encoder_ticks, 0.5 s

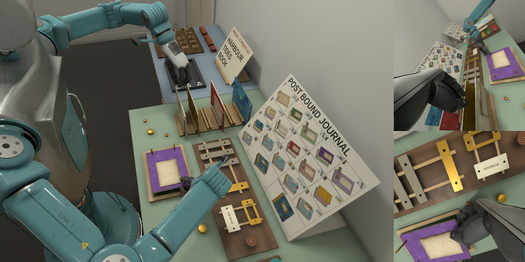R joints 67 52 -68 94 97 -83 101, 443 -191 46, -41 80 -44, 16 -41 -90, 15, tips 16 33 124, 21 62 125, 3 62 125. L joints 88 45 -66 113 82 -71 10, 492 111 208, 0 0 -100, -57 82 0, 6, tips 15 -36 125, 21 -57 125, 4 -57 125. Torso joints 258. Base. Camera 368 -622 781, 17 65 -74, 97 -25 1
2809,2645,1270,3120,3155,1107,3194,15,16,33,124,21,62,125,3,62,125,3050,2562,1296,3330,2980,1242,2162,6,15,-36,125,21,-57,125,4,-57,125,258,0,0,2048

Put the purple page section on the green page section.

2812,2649,1276,3083,3164,1093,3154,14,15,32,124,21,62,125,4,61,125,3049,2562,1296,3330,2980,1242,2162,6,15,-36,125,21,-57,125,4,-58,125,258,0,0,2048
